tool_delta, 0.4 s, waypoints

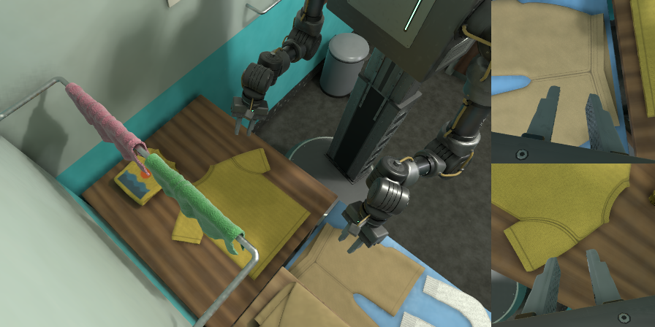R -28 943 611, -24 93 -28, -97 -26 -3, 30. L 265 930 227, -27 91 -31, -47 16 87, 30. Base. Camera 1882, -2 89 46, 100 2 0

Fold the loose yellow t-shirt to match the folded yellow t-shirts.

R490463538514494470500 L486568534484489547500 B500500500
